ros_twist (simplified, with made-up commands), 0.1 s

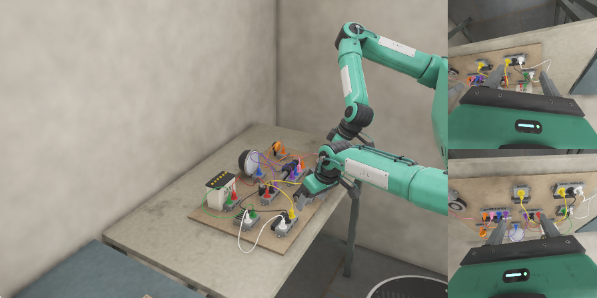R 500 41 1052, 46 -7 -89, 16 99 0, 74. L 526 325 1061, 30 -26 -92, 65 76 0, 78. Base. Camera 467 1297 1740, 28 -84 -46, -96 -29 -6

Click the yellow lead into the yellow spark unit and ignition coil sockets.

right_twist: {linear: {x: -0.007, y: 0.003, z: 0.031}, angular: {x: 0.01, y: 0.03, z: 0.00}}
right_gripper: {position: 0.090}
left_twist: {linear: {x: -0.005, y: 0.005, z: -0.002}, angular: {x: 0.00, y: 0.00, z: 0.00}}
left_gripper: {position: 0.089}
cmd_vel: {linear: {x: 0.000, y: 0.000}, angular: {z: 0.00}}
